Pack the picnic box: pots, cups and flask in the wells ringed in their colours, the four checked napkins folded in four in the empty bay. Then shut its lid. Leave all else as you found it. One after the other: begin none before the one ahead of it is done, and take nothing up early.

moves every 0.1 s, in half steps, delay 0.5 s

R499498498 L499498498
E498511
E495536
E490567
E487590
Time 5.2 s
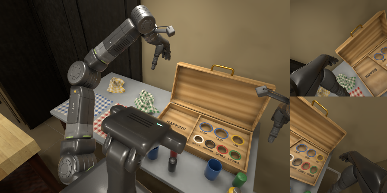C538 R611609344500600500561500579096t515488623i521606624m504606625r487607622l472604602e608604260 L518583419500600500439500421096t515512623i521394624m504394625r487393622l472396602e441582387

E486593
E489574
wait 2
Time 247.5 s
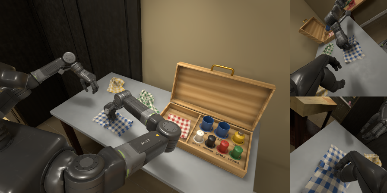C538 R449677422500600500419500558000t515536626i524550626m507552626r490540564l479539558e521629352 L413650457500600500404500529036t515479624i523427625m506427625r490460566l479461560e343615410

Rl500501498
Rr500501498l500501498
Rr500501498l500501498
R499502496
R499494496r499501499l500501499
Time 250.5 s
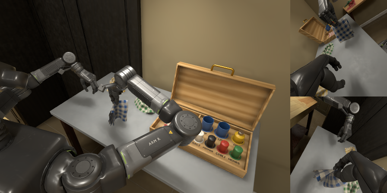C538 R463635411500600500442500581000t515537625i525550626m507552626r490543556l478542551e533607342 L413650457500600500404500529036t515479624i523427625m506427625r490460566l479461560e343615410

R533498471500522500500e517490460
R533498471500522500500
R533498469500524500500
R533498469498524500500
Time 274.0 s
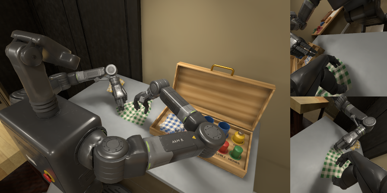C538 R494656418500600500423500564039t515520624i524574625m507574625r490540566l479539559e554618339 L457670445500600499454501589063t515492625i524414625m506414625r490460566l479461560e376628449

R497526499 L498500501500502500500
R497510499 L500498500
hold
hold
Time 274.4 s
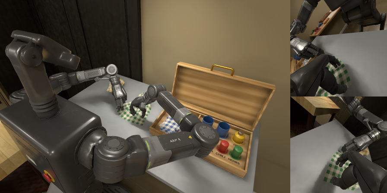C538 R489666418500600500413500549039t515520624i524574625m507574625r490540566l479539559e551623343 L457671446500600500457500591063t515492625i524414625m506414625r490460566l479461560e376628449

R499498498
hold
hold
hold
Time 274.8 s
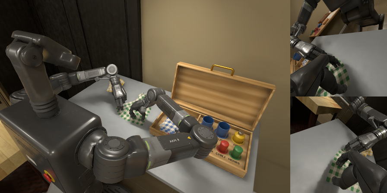C538 R489671418500600500412500548039t515520624i524574625m507574625r490540566l479539559e551626343 L456671447500600500459500591063t515492625i524414625m506414625r490460566l479461560e377628450

R501498497 L501498497
hold
R501498497 L501498497
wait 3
R499502498 L499502498t500495500i500506500m500506500
R499506498 L499506498t500489500i500511500m500511500
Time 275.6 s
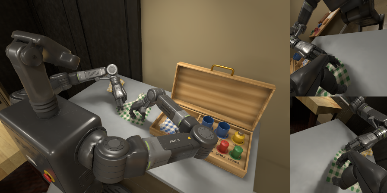C538 R489671418500600500412500548039t515520624i524574625m507574625r490540566l479539559e551626343 L457671447500600500459500591063t515492625i524414625m506414625r490460566l479461560e377628450

R499508498 L499508498t500489500i500510500m500511500
R499508498 L499508498t500497500i500501500m500502500r500500499
R499508498 L499508498i500502500m500502500r499500500
R499508498 L499508498t500501500i500501500
R499508498 L499508498t501496499i500504499m500504499r500500499
R499508498 L499508498t500498500i500502500m500502500r501500500
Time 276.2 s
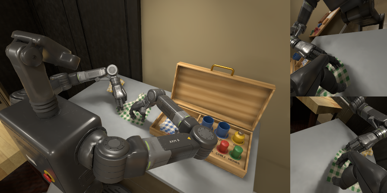C538 R489672418500600500412500548039t515520624i524574625m507574625r490540566l479539559e551626343 L457672447500600500459500591049t515486625i524422625m506421626r490460566l479461560e377629449

R499508498 L499506498t500497500
R499508498 L499506498t500494499i499503500m500503499r500500499l500500499
R499508498 L499508498t500498500i500501500m500501500r499500500l501500500
R499506498 L499508498i500499500m500499500
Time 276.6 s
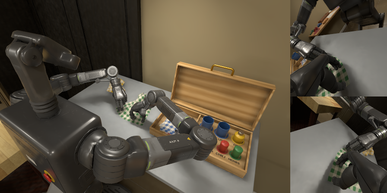C538 R489674418500600500412500548039t515520624i524574625m507574625r490540566l479539559e551627342 L457674447500600500459500591044t515484625i524425625m506425625r490460566l479461559e377630449

Lr500500501l500500501
R499500498 L499500498m500499500
Lt500502500
R500500500500498500500
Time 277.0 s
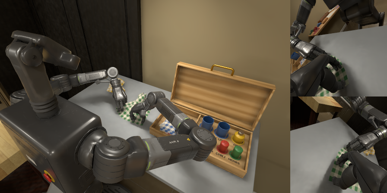C538 R489676418500600500412500548039t515520624i524574625m507574625r490540566l479539559e550628342 L457676447500600500459500591036t515479624i523428625m506428625r490460565l479461559e377630449

Li500498500
hold
hold
Rt500506500i500495500m500496500 Lt500496500i500504500m500505500
hold
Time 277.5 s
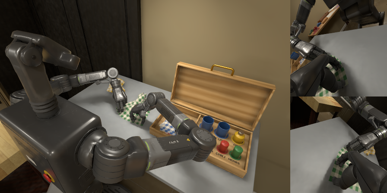C538 R489677418500600500412500548039t515520624i524573625m507574625r490540566l479539559e550629342 L457677447500600500459500591038t515480624i524427625m506426625r490460566l479461560e377631449

Rm500496500 Lt500496500
Rt500504500i500495500m500496500 Lt500496500i500504500m500505500
Rt500504500i500495500m500496500 Li500504500
Rt500504500i500495500m500496500 Lt500496500i500504500m500505500
Rt500504500i500495500m500496500 Lt500496500i500504500m500505500
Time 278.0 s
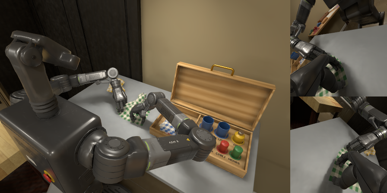C538 R489677418500600500412500547035t515522624i524571625m506572625r490540566l479539559e550629342 L457677447500600500459500591036t515479624i524428625m506429625r490460566l479461560e377631449

Rt500504500i500495500m500496500 Lt500496500i500504500m500505500
Rt500504500i500494500m500496500 Lt500496500i500505500m500505500
Rt500504500i499493499m500496500 Lt500496500i500506500m500505500
Rt500504500i499492499m500496500 Lt500496500i500506500m500505500
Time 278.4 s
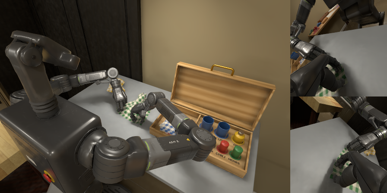C538 R489677418500600500412500547024t515527624i524566625m506567625r490540566l479539559e550629343 L457677447500600500459500591027t515475624i524432625m506434625r490460566l479461560e377631449

Rt500504500i499498499m500496500 Lt500496500m500505500
Rt500504500m500496500 Lt500496500i500502499m500505500
Rt500505500m500495500 Lt500496500m500505500
Rt500505500m500495500 Lt500496500m500505500
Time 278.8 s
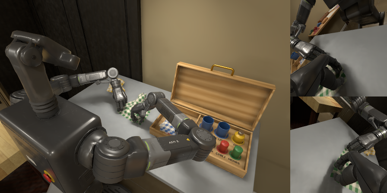C538 R489677418500600500412500547016t515532624i524562626m506562625r490540566l479539559e550629343 L457677447500600500459500591018t515470624i524434626m506440625r490460566l479461560e377631449

Rt500506500m500494500 Lt500495500m500505500
Rt500503499m500498499 Lt500495500m500505500
Rt501508498i500497500m499495498r500500499 Lt500494500
Rt501512496i499494499m499494497r500500497l500501498 Lt500493499
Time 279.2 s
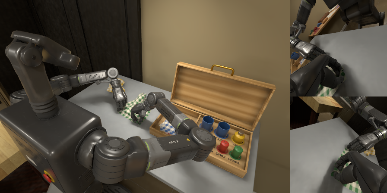C538 R489677418500600500412500547009t515535625i524560625m507558625r490540566l479539559e550629342 L457677446500600500459500591009t515466624i524437626m506446625r490460566l479461560e377631449

Rt501514496i499492498m499493497l501500497 Lt500495498i499502499m500504498
Rt501511496r500500497l501500497 Lt500490497i499504499m499506497r500500499l500500499
Rr500500497l501500498 Lt501486495i499506499m499508496r500500497l501500497
Rr500500497l500500498 Lt501485495i499506499
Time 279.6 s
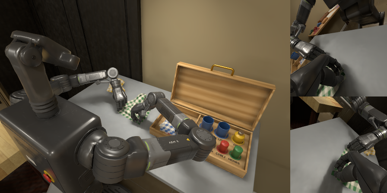C538 R489677418500600500412500547005t515537625i524560625m507555626r490540566l479539559e550629343 L457677447500600500459500591005t515464625i524437625m506450626r490460566l479461560e377631449

Rr500500497l500500498 Lr500500497l501499497
Rr500500497l500500498 Lr500500497l501500497
Rl500501498 Lr500500497
Rr500501497l500501498 Lr500500497l500500498
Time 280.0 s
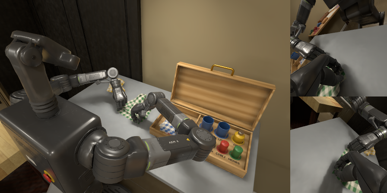C538 R489677418500600500412500547000t515542624i524558625m506554625r490540563l479539556e550629343 L457677447500600500459500591003t515463625i523439625m507451626r490460566l478461559e377631449

Lr500500497l500500498
Rl500501499 Ll500500498
Rr500501499l500501499 Lr500499498l500499498
hold
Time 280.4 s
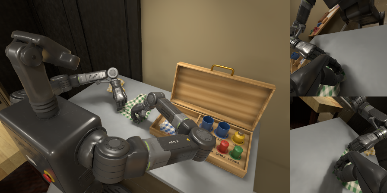C538 R489677418500600500412500547000t515542624i524558625m506554625r490540559l479539554e550629343 L457677447500600500459500591001t516461625i523440625m507451627r490460562l479461555e377631449

R500498496r500501499l500501499 L497500499
R500492496r499501499 L495492498500498500500r499499499l500499499
R500482496500502500500r499502499 L492484497500494500500
R500472496 L492474497500490500500r499499499l500499499e484484503
R499466494 L494468496500488500500r500499499
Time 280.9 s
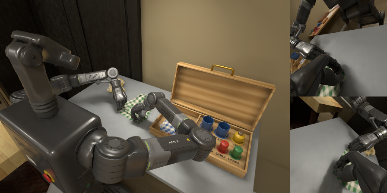C538 R489677418500600500412500547000t515542624i524558625m506554625r490541557l478541551e550629343 L457677447500600500459500591001t516461625i523440625m507451627r491460558l479460552e377631449

R497466495 L494464496501488502500r500498499
R498468496 L495466498500490500500
R500472496500502500500 L495472498500492500500
R500478496 L495480498500492500500
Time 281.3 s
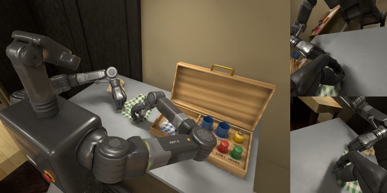C538 R489675418500600500412500548000t515542624i524557625m506554625r490543556l478542551e550628342 L456675447500600500456500590000t517461625i523441625m507451627r490459557l478459551e376631449

hold
L497494499
hold
hold
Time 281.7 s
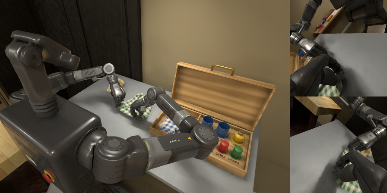C538 R488668417500600500412500548000t515542624i524557625m506554625r490543556l478542551e551625342 L455668446500600500449500586000t517460625i523441625m507450627r490457556l478458551e373627449

R499490498500502500500 L498490496500498500500
R498478496500504500500 L497480495500494500500
R500462496502506499500 L494466492500488500500
R497450495502510499500 L490454489500482500500
R496436493500512500500e507464501 L487440486500476500500
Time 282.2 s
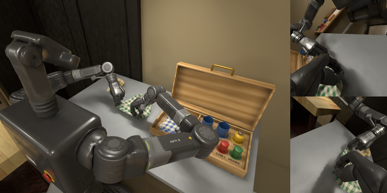C538 R488666417500600500413500549000t516542624i524557625m506554625r490543556l478542551e551624342 L454666446500600500447500584000t517460625i523441625m507450627r490457556l478458551e371626449

R496426491500514500500 L486430485500474500500
R493422490500512500500 L488424484500474500500
R493422490498508501500 L487422482500476500500e476464501
R492420488498506501500 L484420481500478500500e476458501
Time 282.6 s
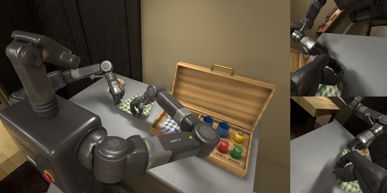C538 R488662417500600500414500551000t516542624i524557625m506554625r490543556l478542551e552623342 L454663445500600500443500582000t517460625i523441625m507450627r490457556l478458551e370625450

R491422486 L483420479500480500500
R490422485 L482422477500482500500
R488424484499498498500 L482422477500486500500
R486424480e497456508 L481424476501488502500
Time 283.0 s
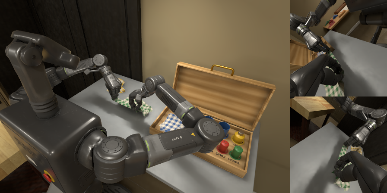C538 R487648415500600501419500558000t516542624i524557625m506554625r490543556l478542551e553615342 L451649443500600500429500570000t517460624i523442625m507450627r490457556l478458551e364620450

R484424477500498500500e495452507 L481422474501488502500
R482426473500498500500 L479424470500488500500t499489496
R481432469500498500500 L475430468498490501500
R479442470 L475440468
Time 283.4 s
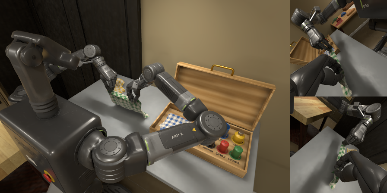C538 R486632413500600500420499561000t516542624i524557625m506554625r490543556l478542551e554607344 L448632439501600500419500559000t517460624i523442625m507450627r490457556l478458551e359612450

R482454471 L479450470500496500500
R485466478 L484464477
R490478485 L488476484
R496488491 L494488492
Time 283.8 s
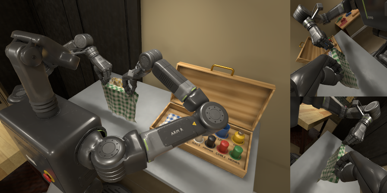C538 R482616409500600500419500559000t516543624i524557625m506554625r490543556l478542551e553598345 L444617434500600500414500551000t517460624i523442625m507450627r490457556l478458551e357604449

L498496496
hold
hold
hold
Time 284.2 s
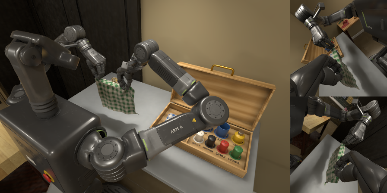C538 R478606404500600500419500559000t516543624i524557625m506554626r490543556l478542551e552592346 L440606428500600500412500548000t517460624i523442625m507450627r490457556l478458551e356600449

hold
hold
hold
hold
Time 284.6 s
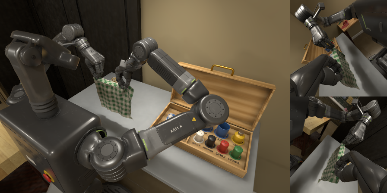C538 R478605403500600500419500559000t516543624i524557625m506554626r490543556l478542551e551591346 L439605427500600500412500548000t517460624i523442625m507450627r490457556l478458551e356599449

hold
hold
hold
hold
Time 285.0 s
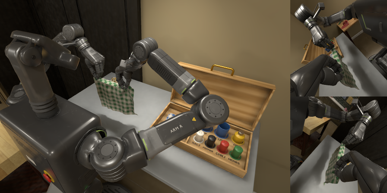C538 R478605403500600500419500559000t516543624i524557625m506554626r490543556l478542551e551592346 L439605427500600500413500548000t517460624i523442625m507450627r490457556l478458551e356599449

hold
hold
hold
hold
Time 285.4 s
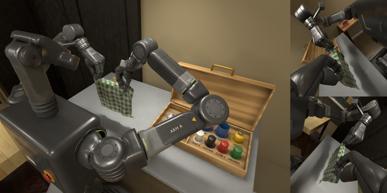C538 R478605403500600500419500559000t516543624i524557625m506554626r490543556l478542551e551592346 L439605427500600500413500548000t517460624i523442625m507450627r490457556l478458551e356599449

hold
hold
hold
hold
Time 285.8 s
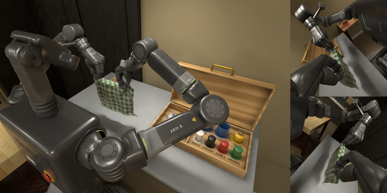C538 R478605403500600500419500559000t516543624i524557625m506554626r490543556l478542551e551592346 L439605427500600500413500548000t517460624i523442625m507450627r490457556l478458551e356599449

hold
hold
hold
hold
